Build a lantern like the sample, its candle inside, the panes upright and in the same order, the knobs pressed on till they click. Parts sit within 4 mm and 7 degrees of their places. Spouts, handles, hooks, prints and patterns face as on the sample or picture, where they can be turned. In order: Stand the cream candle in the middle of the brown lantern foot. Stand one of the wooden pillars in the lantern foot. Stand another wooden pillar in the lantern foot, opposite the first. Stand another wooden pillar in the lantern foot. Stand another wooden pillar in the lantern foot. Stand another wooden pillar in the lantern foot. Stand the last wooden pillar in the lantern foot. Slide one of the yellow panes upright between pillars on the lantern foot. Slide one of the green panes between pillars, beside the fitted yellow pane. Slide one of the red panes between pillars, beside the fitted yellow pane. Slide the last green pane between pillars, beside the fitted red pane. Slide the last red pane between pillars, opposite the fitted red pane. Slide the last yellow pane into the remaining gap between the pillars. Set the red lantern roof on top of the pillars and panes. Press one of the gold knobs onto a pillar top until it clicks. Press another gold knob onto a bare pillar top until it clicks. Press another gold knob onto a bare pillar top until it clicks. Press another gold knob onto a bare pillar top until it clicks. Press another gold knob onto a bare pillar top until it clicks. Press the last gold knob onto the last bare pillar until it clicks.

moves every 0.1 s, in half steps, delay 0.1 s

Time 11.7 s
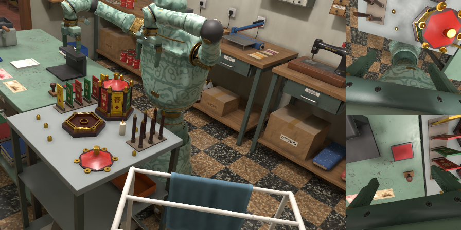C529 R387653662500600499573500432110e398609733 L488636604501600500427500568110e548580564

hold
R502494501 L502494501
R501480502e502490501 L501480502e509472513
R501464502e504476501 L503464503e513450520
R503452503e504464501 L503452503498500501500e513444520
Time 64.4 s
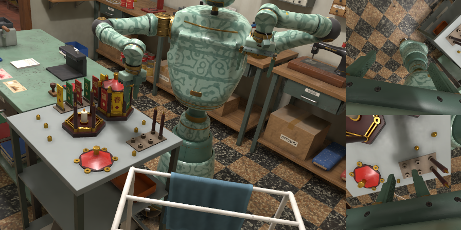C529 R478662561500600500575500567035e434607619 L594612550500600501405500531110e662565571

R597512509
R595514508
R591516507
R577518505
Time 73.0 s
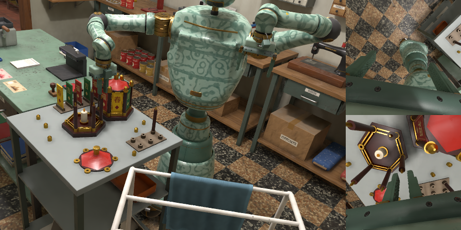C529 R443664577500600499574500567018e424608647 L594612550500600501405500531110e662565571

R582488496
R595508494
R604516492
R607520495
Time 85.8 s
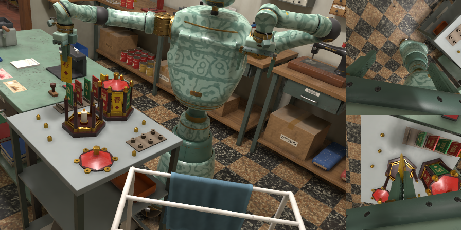C529 R402638588500600500529500596004e423603656 L594612550500600500405500531110e662565571

R569516426498472499500
R566522429498474499500
R563538433500472500500
R557554437500472500500
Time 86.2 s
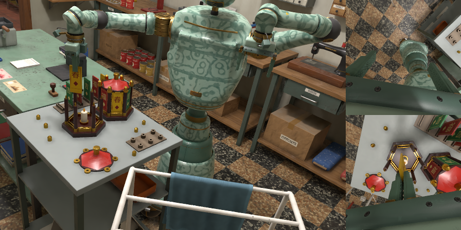C529 R417643572501600500508500600004e425604643 L594612550500600500405500531110e662565571

R546570449498474499500
R536582462498474499500
R523586477498474499500
R512584489498476499500
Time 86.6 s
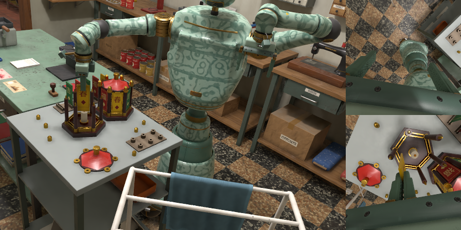C529 R426659561501600500487500599004e428612633 L594612550500600500405500531110e662565571

R505568495500482500500
R500544500500488500500
R499522502
hold
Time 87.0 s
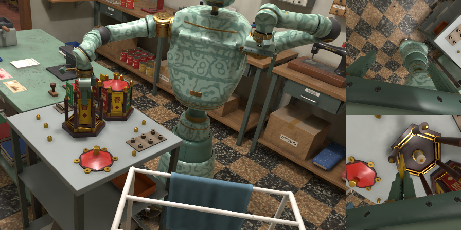C529 R427673560501600500475500597004e429620632 L594612550500600501405500531110e662565571

hold
hold
R500498500500498500500
R501500496499498502500
R504500493
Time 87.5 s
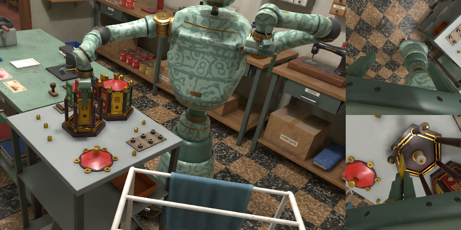C529 R427673560501600500474500597004e430620632 L594612550500600501405500531110e662565571

R504500493
R502500492
R502502492
R502502494
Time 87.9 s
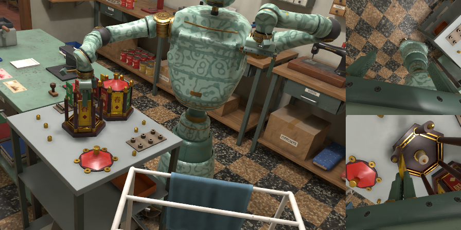C529 R428673558500600500474500597004e430620630 L594612550500600501405500531110e662565571

R504504495
R503504497
R500506500
R500508500
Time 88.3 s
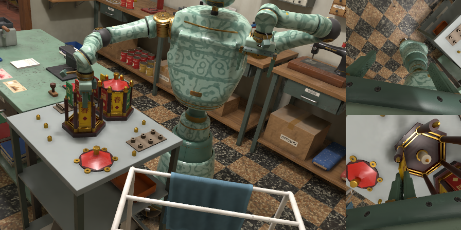C529 R428674556500600500474500597004e431621629 L594612550500600501405500531110e662565571

R500510500
R499510502
R499510502
R502510501
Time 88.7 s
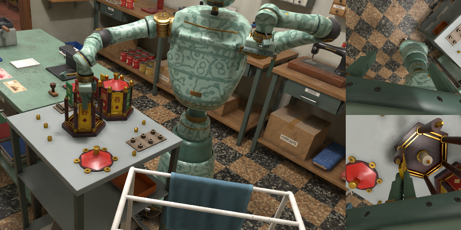C529 R428676556500600500474500597004e431622629 L594612550500600501405500531110e662565571

R502510501499500502500
R500510500
hold
hold
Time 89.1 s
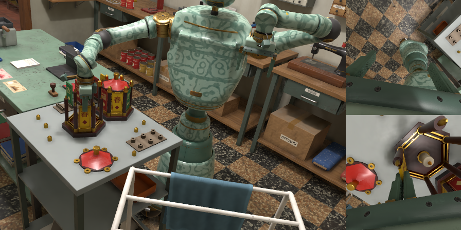C529 R428679556499600500474500597004e431623629 L594612550500600501405500531110e662565571

hold
R499500502500500500523
hold
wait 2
R502500501
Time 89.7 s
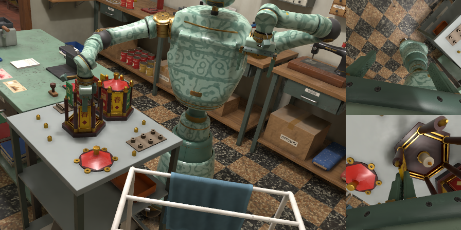C529 R428679556499600499474500597005e431623629 L594612550500600501405500531110e662565571

hold
hold
hold
R500490500
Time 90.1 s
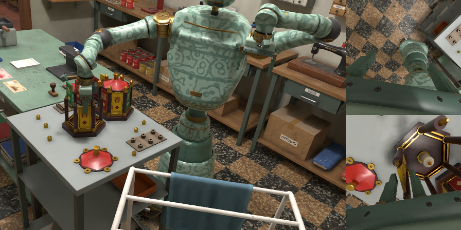C529 R428679556499600500474500597027e431623629 L594612550500600501405500531110e662565571

R500472500
R499464502500502500500
R499466502500504500500
R492466512500510500500
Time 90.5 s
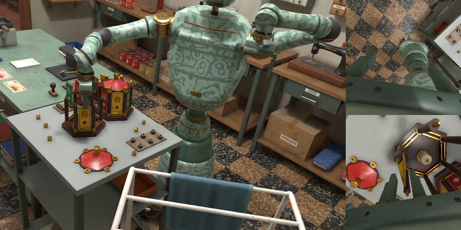C529 R428674556499600500475500597027e431621629 L594612550500600500405500531110e662565571

R483462531501520498500
R471466552501528498500
R459478572500534500500
R454490583500538500500
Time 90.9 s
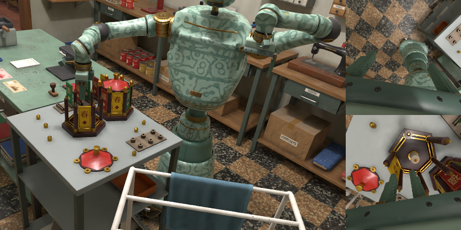C529 R423666565500600499492501600027e428617635 L594612550500600501405500531110e662565571

R453496584501538498500
R454496583501536498500
R456494583500536500500
R456494583502538501500
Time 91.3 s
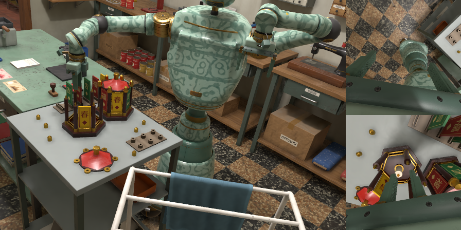C529 R413665583500600499521501598027e424613653 L594612550500600501405500531110e662565571

R454494583502538499500
R454496583501536498500
R454498583500536500500
R458510575500536500500
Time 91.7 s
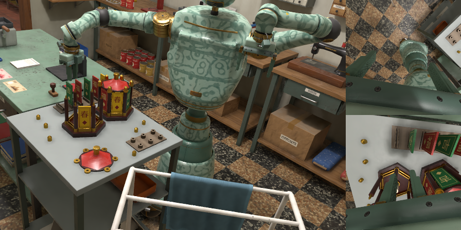C529 R403664602500600499548500588027e424607669 L594612550500600501405500531110e662565571

R466530561500534500500
R478544542502528501500
R488546521502522501500
R496534507500514500500
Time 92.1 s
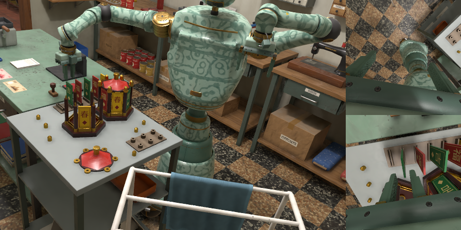C529 R396671614500600500567500574027e426603679 L594612550500600500405500531110e662565571

R500514500
R502502501500502500500
hold
hold
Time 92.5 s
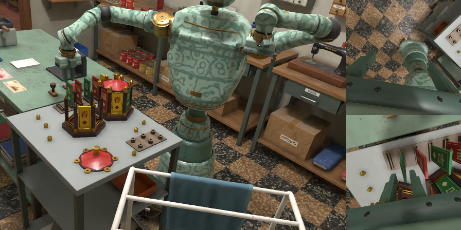C529 R396675614500600500571500571027e426604678 L594612550500600500405500531110e662565571

R500516500
R500532500
R500536500
R502532501
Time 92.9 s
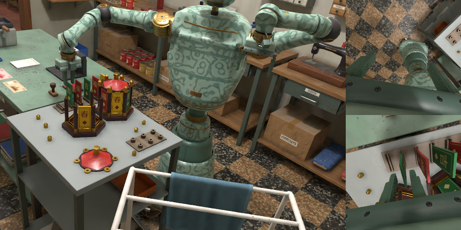C529 R396679614500600500571500571027e425605678 L594612550500600500405500531110e662565571

R502520501
hold
hold
R500498500500500500473
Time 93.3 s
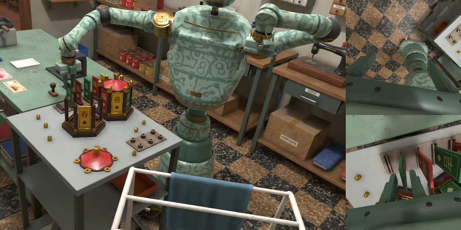C529 R396683614500600500571500571027e425606676 L594612550500600500405500531110e662565571

hold
hold
hold
R502496501
R502484501
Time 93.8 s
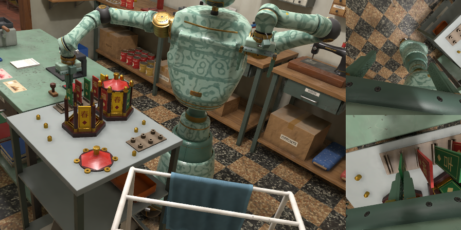C529 R396683614500600500571500571004e425606676 L594612550500600500405500531110e662565571

R499470502
R500466500
R503468497
R515460485500504500500
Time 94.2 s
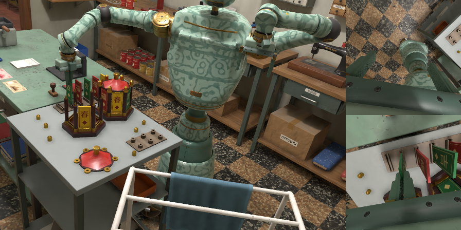C529 R396678614500600500571500571004e425605678 L594612550500600500405500531110e662565571

R527450472500512500500
R542448454500522500500
R555452439500530500500
R561454432500534500500
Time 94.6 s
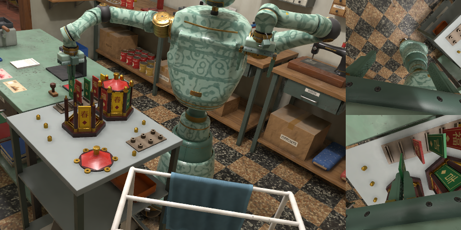C529 R402668607500600499577500564004e425605676 L594612550500600500405500531110e662565571

R561456432500534500500
R561456432500534500500e494508440
R561454432500534500500
R560454434500534500500
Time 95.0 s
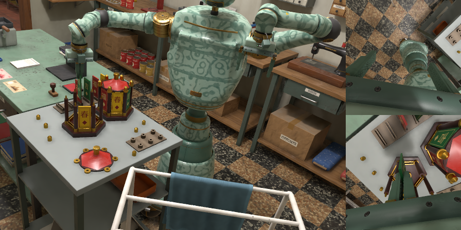C529 R415658592500600500591500542004e423608664 L594612550500600500405500531110e662565571

R560458434500536500500
R560460434500534500500
R557468437500532500500
R545498450498528499500
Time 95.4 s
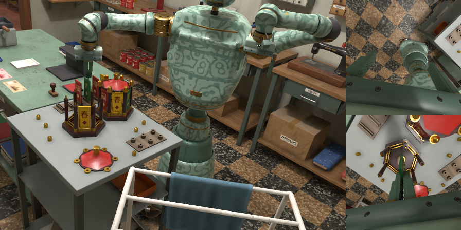C529 R428648577500600500599500517004e424607648 L594612550500600500405500531110e662565571

R532530468498524499500
R517558484498526499500
R505576495498528499500
R500580500500528500500
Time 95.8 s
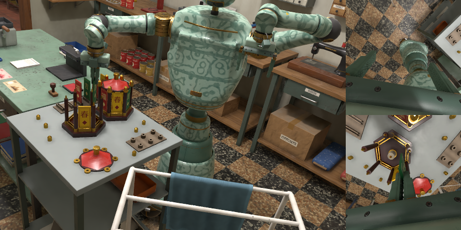C529 R436654569500600500600500496004e426609640 L594612550500600500405500531110e662565571

R499576502500526500500
R501562502498520499500
R501540502498514499500
R499518502
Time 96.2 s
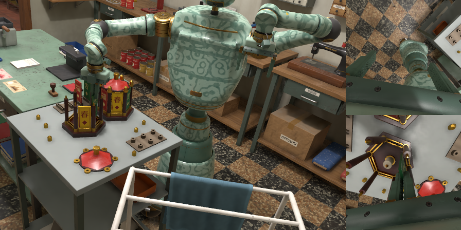C529 R436670569500600500597500477004e426616640 L594612550500600501405500531110e662565571

hold
hold
hold
R502498501
R506500500500502500500
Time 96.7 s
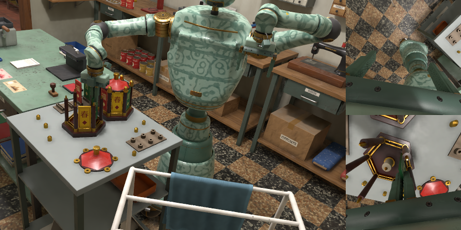C529 R436673569500600499597500474004e426616641 L594612550500600501405500531110e662565571

R511500499
R511500497
R509502496
R509504498
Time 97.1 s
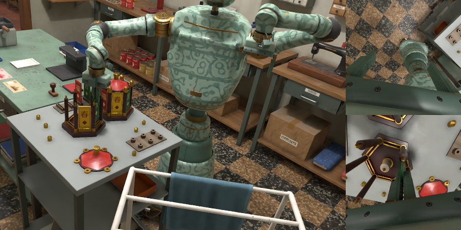C529 R438673568500600500596500473004e426617640 L594612550500600501405500531110e662565571

R508504500
R506502500
R504504501
R502508501
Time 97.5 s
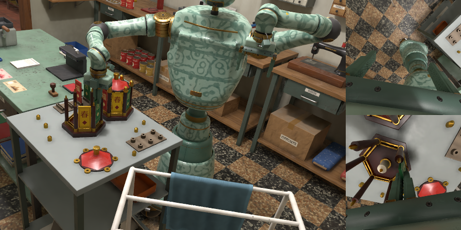C529 R439674568500600500596500474004e427617639 L594612550500600501405500531110e662565571

R500510500
R500510500
R499510502
R499510502
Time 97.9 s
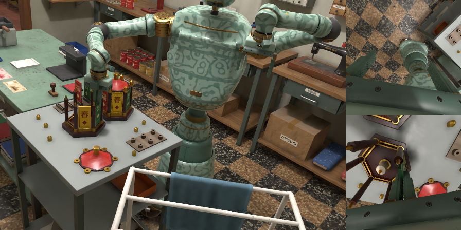C529 R439676568500600500596500473004e427618639 L594612550500600500405500531110e662565571

R500510500
R502510501
R502508501
hold
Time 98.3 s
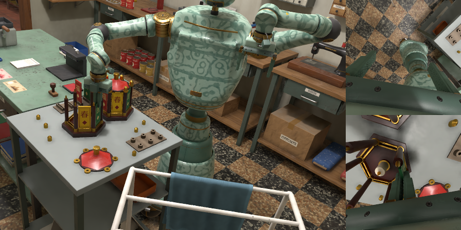C529 R439679568500600500596500473004e427619639 L594612550500600500405500531110e662565571

hold
hold
R499500502501500498523
hold
R500500500
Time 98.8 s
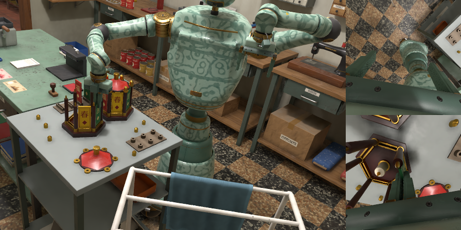C529 R439679568500600500596500474015e427619639 L594612550500600501405500531110e662565571

hold
R502490501
R499474502
R498460501500498500500
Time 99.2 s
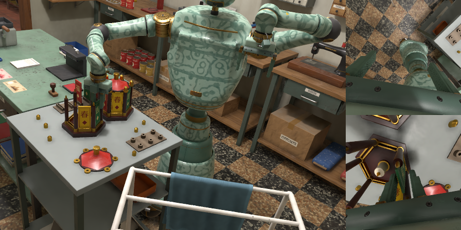C529 R439678568501600500596499474027e427618639 L594612550500600501405500531110e662565571

R499450502500492500500
R492446512500482500500
R481448530500474500500
R470462548500470500500
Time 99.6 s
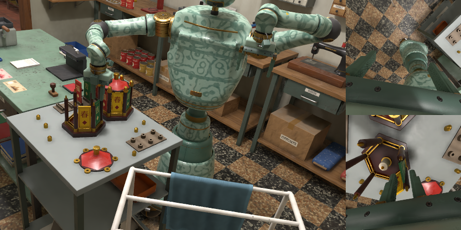C529 R439668569501600500598499481027e426615640 L594612550500600501405500531110e662565571

R459486563502466501500
R455502572502466501500
R454506574500466500500
R454506574500464500500
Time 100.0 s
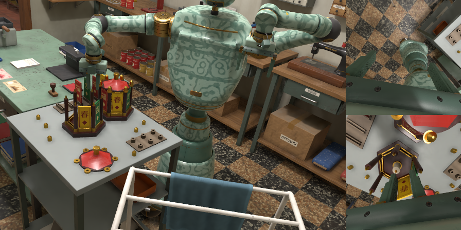C529 R430664582500600500600500505027e424611654 L594612550500600501405500531110e662565571

R454508574500464500500
R454508574500466500500
R454508574502466501500
R455508572502464499500
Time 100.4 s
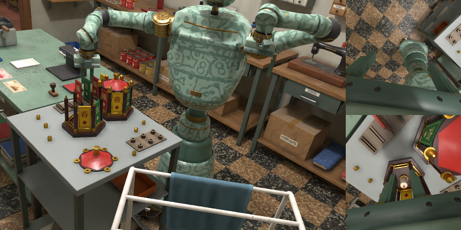C529 R420666599500600499595500532027e424607671 L594612550500600501405500531110e662565571

R455508572501464498500
R455512572500466500500
R458520569500466500500
R466526553500470500500
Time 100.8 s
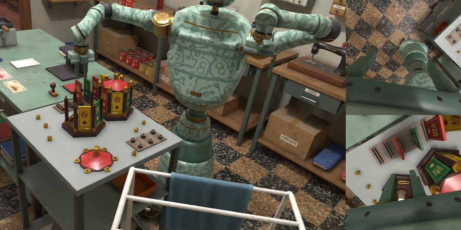C529 R410668615500600500583500556027e427600684 L594612550500600501405500531110e662565571

R481532530500476500500
R492526512500486500500
R499512504
hold
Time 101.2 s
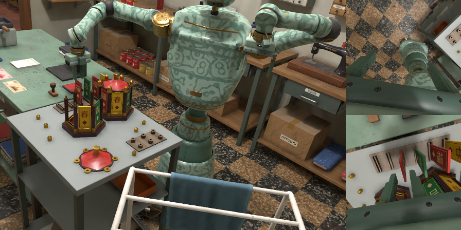C529 R405674623501600500571500570027e429598688 L594612550500600501405500531110e662565571

hold
hold
R500516500499498502500
R500532500
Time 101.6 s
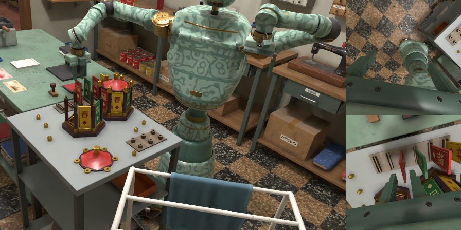C529 R405675623500600500571500570027e429598688 L594612550500600500405500531110e662565571

R500536500
R500532500
R500520500
hold
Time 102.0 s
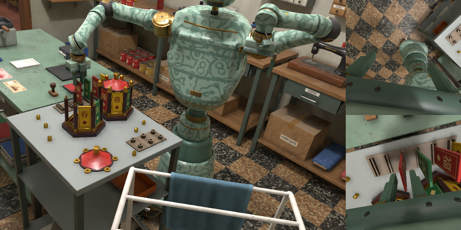C529 R405683623500600500571500571027e428600686 L594612550500600500405500531110e662565571

hold
R500498500500500500473
hold
hold
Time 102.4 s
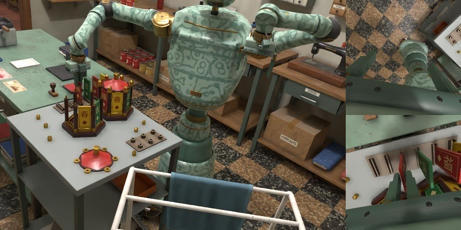C529 R405683623500600500571500571004e428600685 L594612550500600500405500531110e662565571

hold
R502496501
R502482501
R499464502e504500514
R499444502
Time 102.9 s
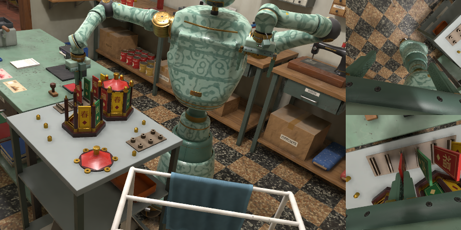C529 R405680623500600500571500571004e428600686 L594612550500600501405500531110e662565571

R500426500
R502410494
R502398484
R505398468
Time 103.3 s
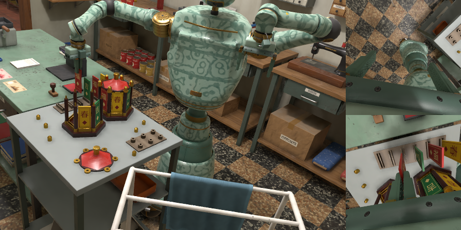C529 R405663622500600500571501571004e430598689 L594612550500600500405500531110e662565571

R507404452
R511418432
R513432416
R517448405
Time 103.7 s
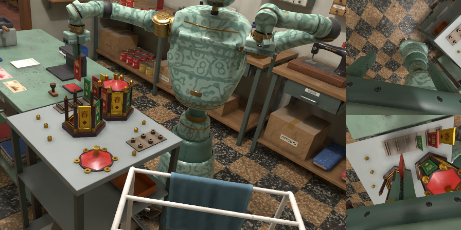C529 R407643610500600500570500571004e427600681 L594612550500600500405500531110e662565571

R519462397
R520472391
R520482391e504498389
R520498393
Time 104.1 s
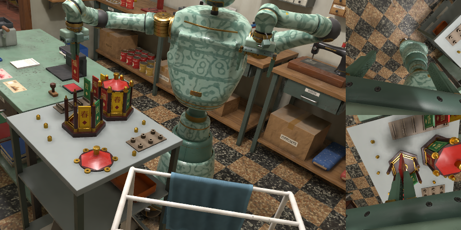C529 R411635587501600500570499571004e423607656 L594612550500600500405500531110e662565571

R518518399
R515552417
R512580437
R507596462
